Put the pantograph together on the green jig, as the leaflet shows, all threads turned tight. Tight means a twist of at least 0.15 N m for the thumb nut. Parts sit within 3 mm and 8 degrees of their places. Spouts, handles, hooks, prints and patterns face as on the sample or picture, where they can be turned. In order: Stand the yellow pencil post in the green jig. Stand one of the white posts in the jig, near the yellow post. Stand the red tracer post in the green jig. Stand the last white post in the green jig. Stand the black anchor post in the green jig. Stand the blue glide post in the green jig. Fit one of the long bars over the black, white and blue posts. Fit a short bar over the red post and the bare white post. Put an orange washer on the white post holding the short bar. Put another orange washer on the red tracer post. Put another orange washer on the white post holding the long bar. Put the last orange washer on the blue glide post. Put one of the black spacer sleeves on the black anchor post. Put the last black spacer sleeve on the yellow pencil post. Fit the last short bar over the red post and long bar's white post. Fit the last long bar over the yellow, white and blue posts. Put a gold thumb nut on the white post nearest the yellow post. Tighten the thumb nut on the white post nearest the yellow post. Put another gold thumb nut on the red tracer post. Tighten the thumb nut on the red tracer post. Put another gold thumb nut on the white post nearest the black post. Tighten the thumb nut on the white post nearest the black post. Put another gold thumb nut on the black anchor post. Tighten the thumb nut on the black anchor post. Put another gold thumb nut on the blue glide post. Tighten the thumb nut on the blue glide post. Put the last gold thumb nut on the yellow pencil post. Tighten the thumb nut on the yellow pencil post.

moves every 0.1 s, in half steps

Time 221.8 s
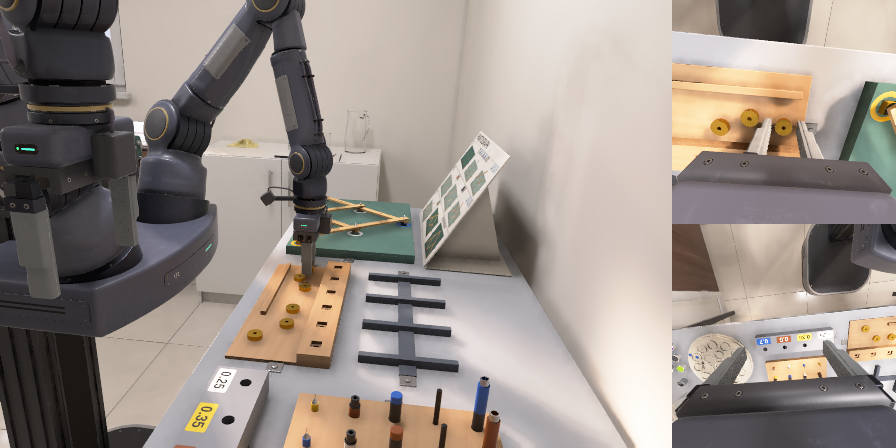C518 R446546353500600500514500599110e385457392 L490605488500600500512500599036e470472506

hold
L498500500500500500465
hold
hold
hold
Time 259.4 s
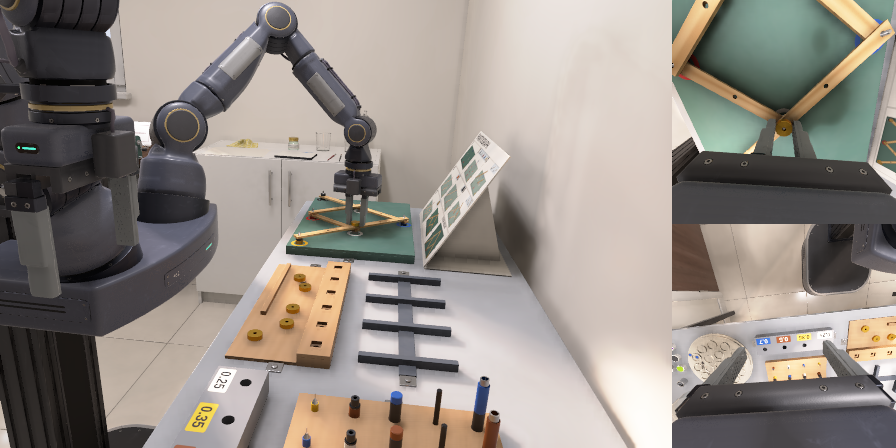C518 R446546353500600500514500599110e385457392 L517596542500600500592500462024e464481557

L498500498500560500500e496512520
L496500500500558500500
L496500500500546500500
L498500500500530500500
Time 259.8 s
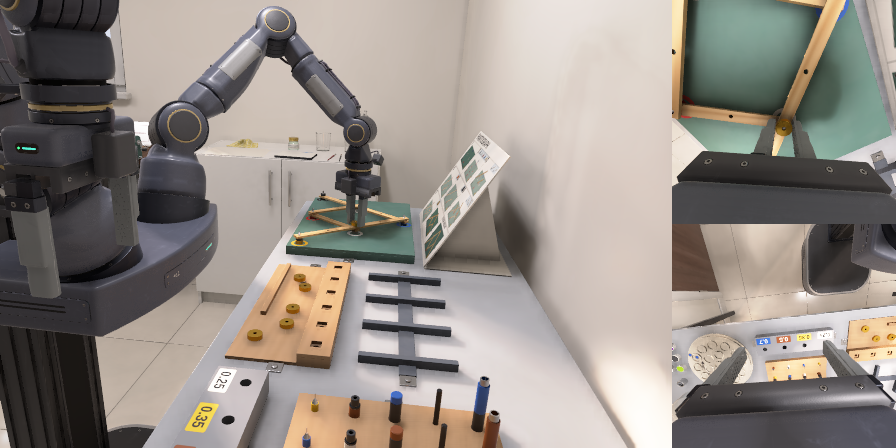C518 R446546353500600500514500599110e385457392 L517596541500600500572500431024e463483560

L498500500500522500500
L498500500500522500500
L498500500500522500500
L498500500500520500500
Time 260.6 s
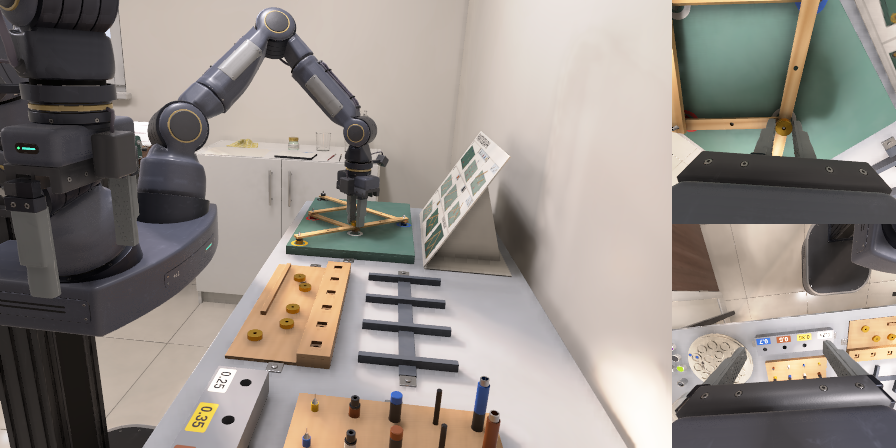C518 R446546353500600500514500599110e385457392 L517596541500600500562500421024e463484561

hold
hold
L498498500500500500510
hold
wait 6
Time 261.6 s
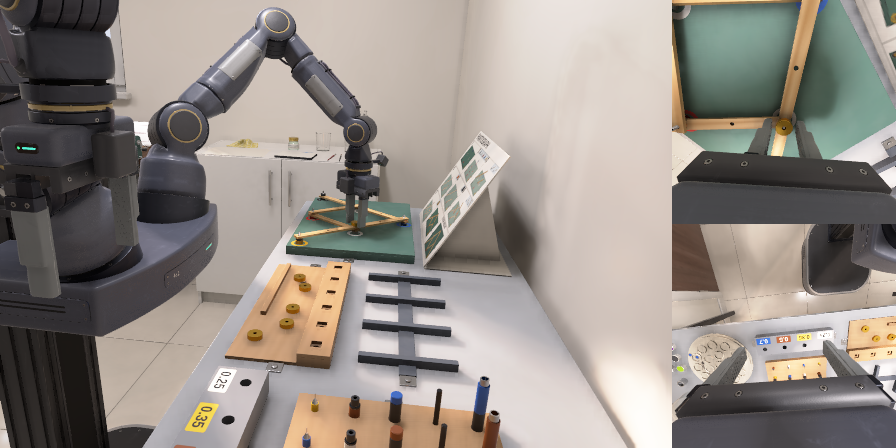C518 R446546353500600500514500599110e385457392 L517596541500600500562500421034e463484561

L500488500500498500500
L498476500500492500503
L496470494500484498500
L492474488500476498500
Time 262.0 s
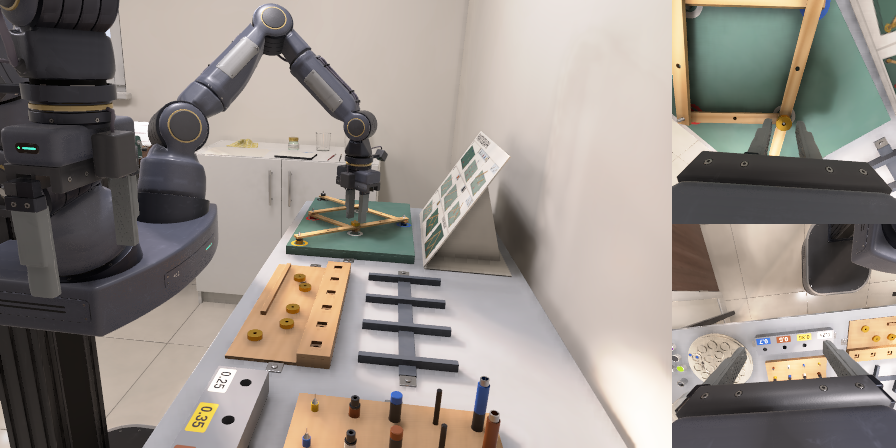C518 R446546353500600500514500599110e385457392 L516592541500600500567500425034e461481560

L488480480500472500500
L485484472500470500500
L483488466500470500500
L481492464500470500500
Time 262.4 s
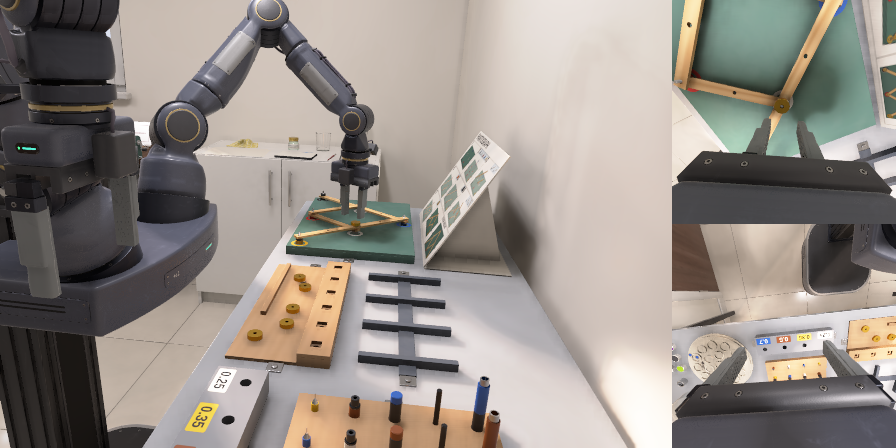C518 R446546353500600500514500599110e385457392 L514588535501600501581500442037e459477556

L481496462500468500500
L481496464500468500500
L479498464498468500500
L479498462498466500500
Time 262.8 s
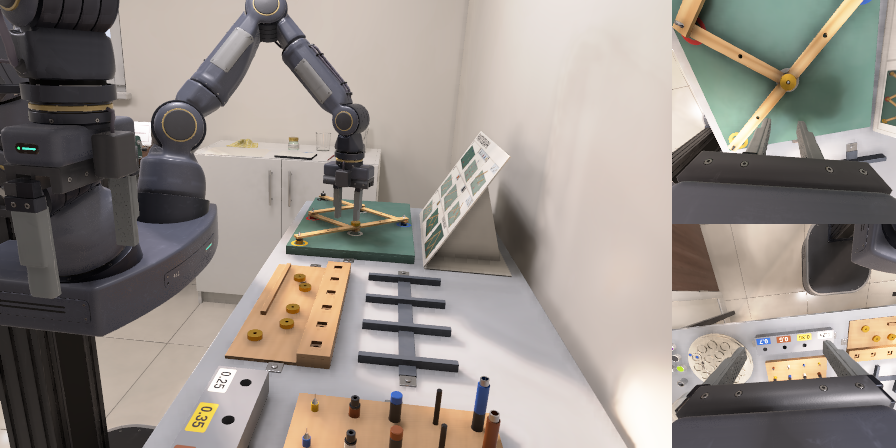C518 R446546353500600500514500599110e385457392 L510588527501600500593500463037e459474552

L479498462500466500500
L481498462500466500500
L481500464500464500500
L481500464500464500500
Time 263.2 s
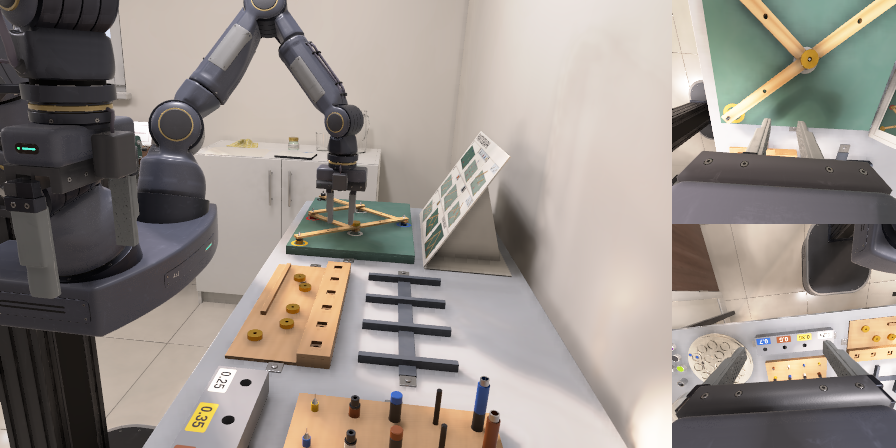C518 R446546353500600500514500599110e385457392 L506588519501600500599500486037e460472547

L481498462500464500500
L479498462500466500500
L481498464498466500500
L479498462498464500500
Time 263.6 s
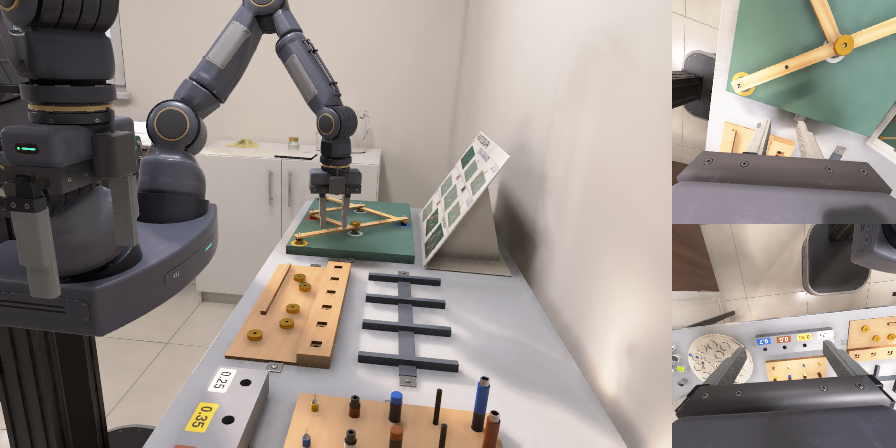C518 R446546353500600500514500599110e385457392 L502588510500600500599500516037e461470542

L481498464500464500500
L481500464500464500500
L479500462500464500500
L479498462500464500500
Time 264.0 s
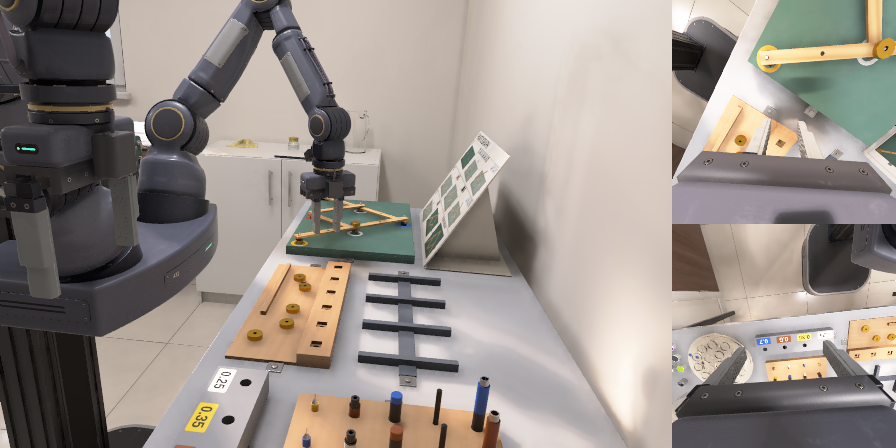C518 R446546353500600500514500599110e385457392 L498588502500600501591499542037e462469536

L481498464498464500500
L481500464498464500500
L481500462500464500500
L479498462500464500500
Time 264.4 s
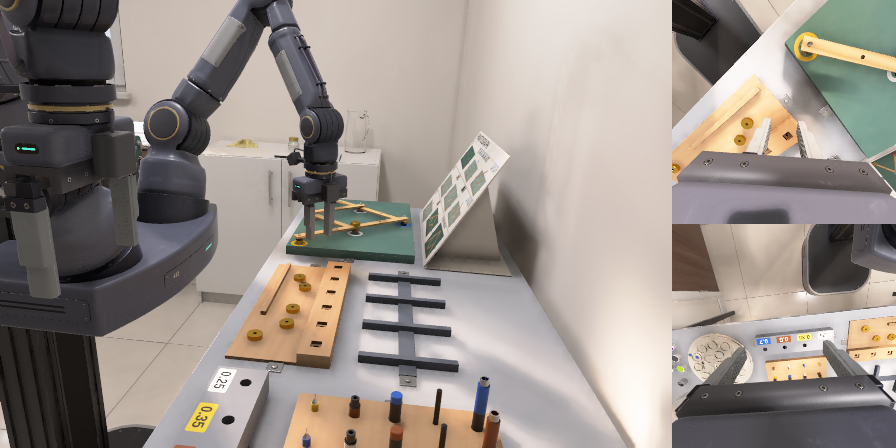C518 R446546353500600500514500599110e385457392 L494588493500600500576500565037e462467529

L479498462500466500500
L479500464500466500500
L481504464498466500500
L481506464498466500500
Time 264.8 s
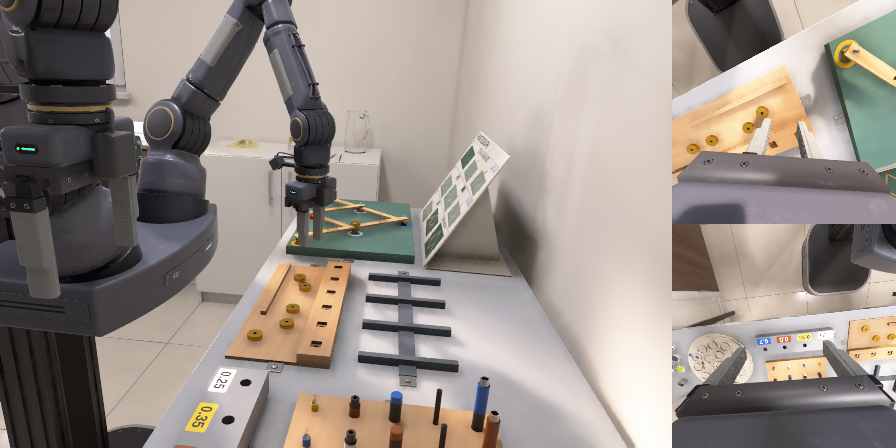C518 R446546353500600500514500599110e385457392 L490588485500600500557500582037e463466522

L481508466500468500500
L483512468500470500500
L487518476500470500500
L490522482500470500500
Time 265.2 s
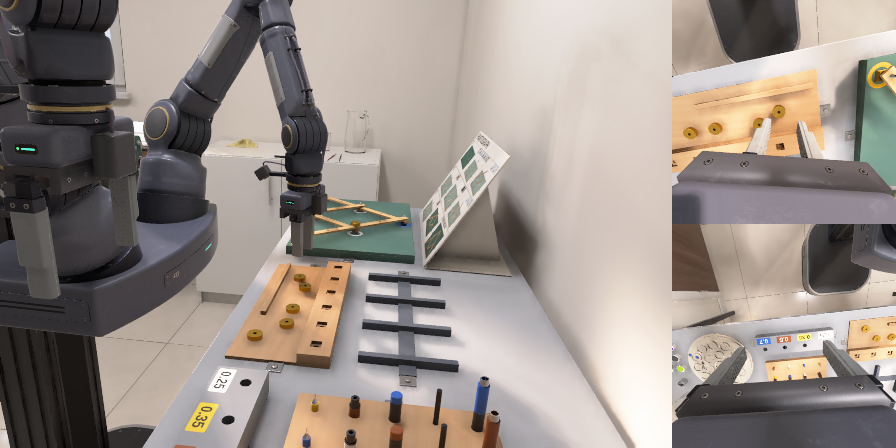C518 R446546353500600500514500599110e385457392 L487591478500600500538500592037e464467513

L494522488498470500500
L494520494498472500500e510510480
L496518500500478500500e510508484
L498516502500484498500e508506484
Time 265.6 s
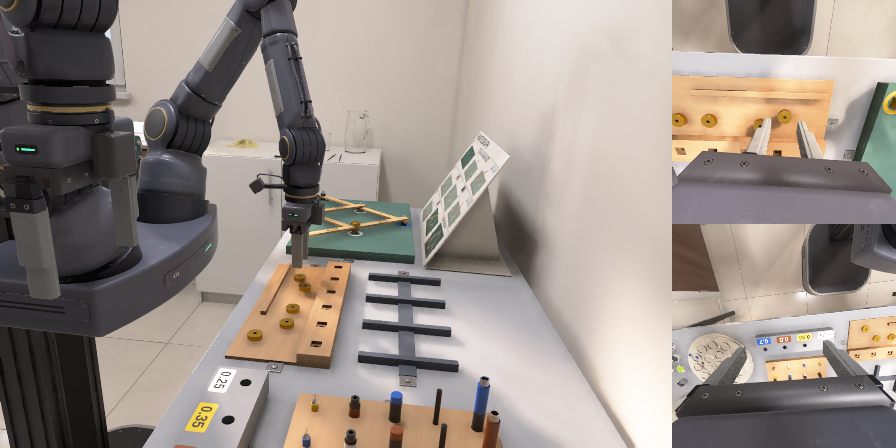C518 R446546353500600500514500599110e385457392 L486596476500600500516500599037e466469508

Le504504490
L498502500500498500500
hold
hold
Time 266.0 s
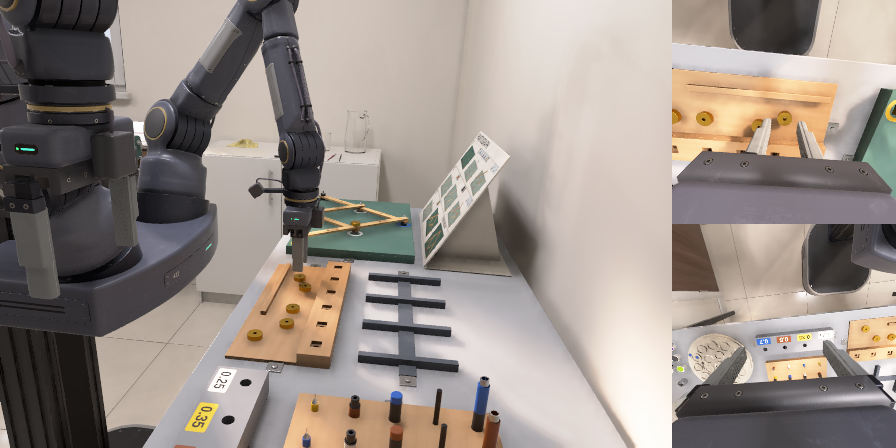C518 R446546353500600500514500599110e385457392 L486597476500600500512500599037e467469506

hold
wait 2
L498508502
L498518504
L496526504
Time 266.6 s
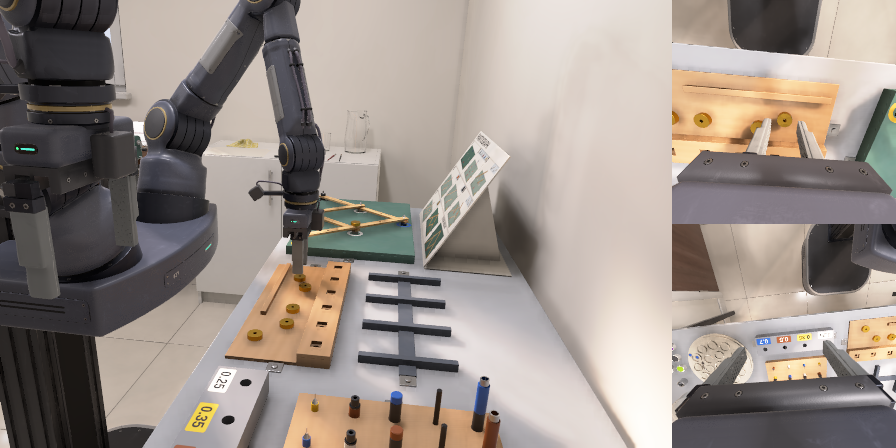C518 R446546353500600500514500599110e385457392 L486599476500600500512500599037e468470505

L496528502
L498522502
L500514502
hold
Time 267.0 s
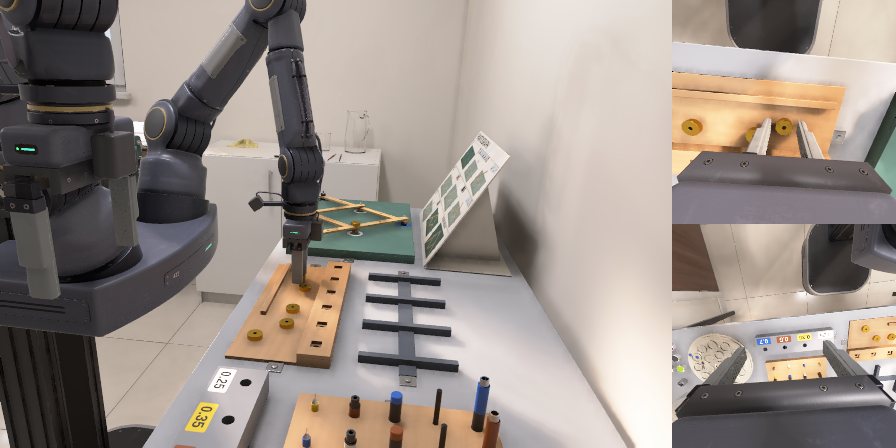C518 R446546353500600500514500599110e385457392 L486604476500600500512500599037e471473502

hold
L498500502498500500463
hold
L498498502500500500500
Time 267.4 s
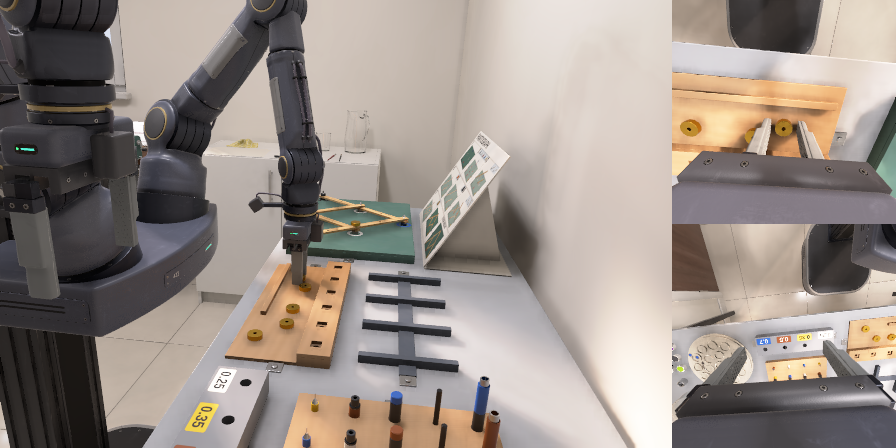C518 R446546353500600500514500599110e385457392 L486605476500600500512500599037e471473502

hold
hold
hold
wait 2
L500484500
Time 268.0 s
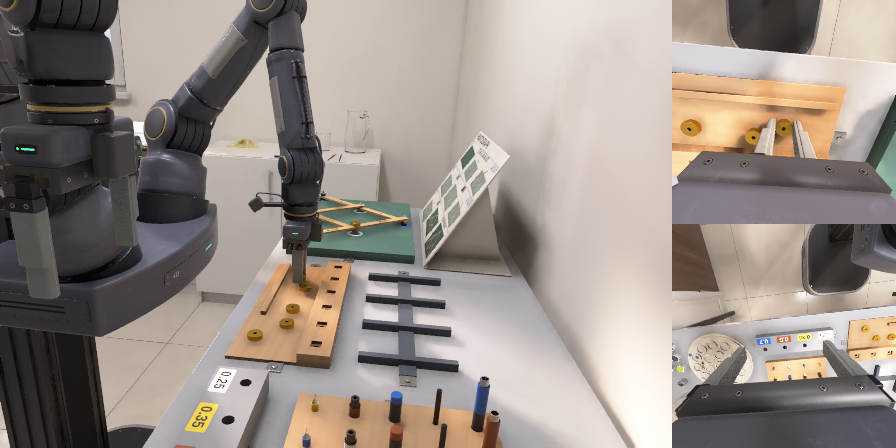C518 R446546353500600500514500599110e385457392 L486605476500600500512500599024e471473502

L500466502
L498450506500492500500
L498440514500484500500
L499440536500478500500
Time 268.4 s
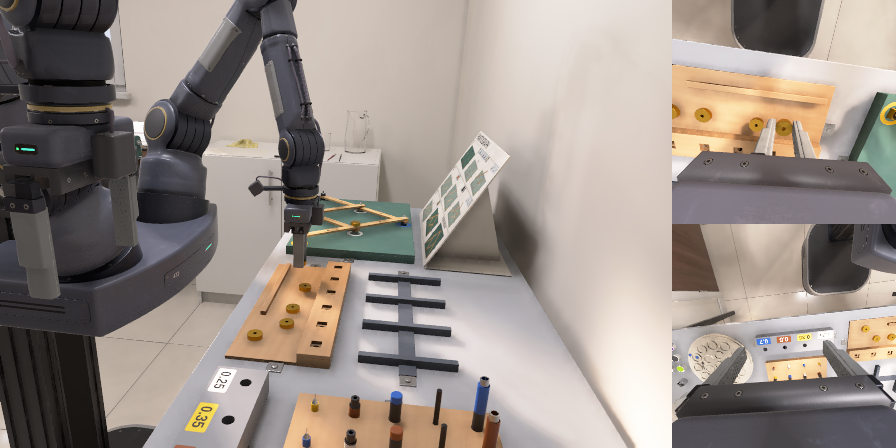C518 R446546353500600500514500599110e385457392 L486596477500600500508500600024e464467509

L501450560500474500500
L500470578500470500500
L502486586500468500500
L502496586500470500500
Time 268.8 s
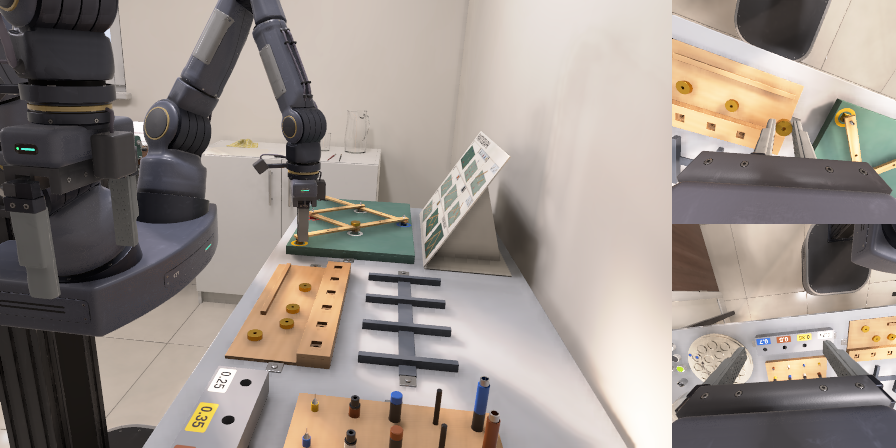C518 R446546353500600500514500599110e385457392 L486588490500600500487500599024e456462521

L502498588500468500500
L502500588500466500500
L500500588502466500500
L500500588502466500500
